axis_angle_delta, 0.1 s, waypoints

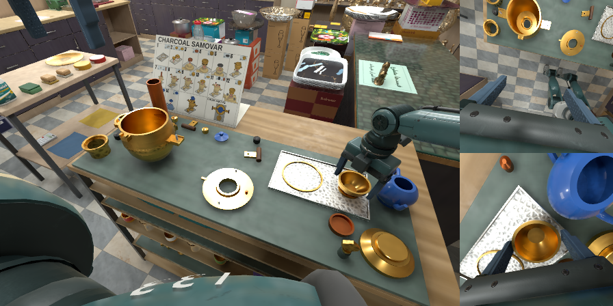R 577 -143 53, -1 -1 -100, -56 -83 2, 90. L 318 382 436, 0 0 -100, 0 -100 0, 110. Base. Head 23 44. Camera 105 32 521, 66 28 -70, 39 -92 0

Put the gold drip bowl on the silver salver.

right position: 0.0 0.0 0.0; rotation: 0.81 -0.58 0.04 1.0; gripper: 9.7
left position: 0.0 0.0 0.0
base: 0.0 0.0 0.0
head: 0.0 -0.5
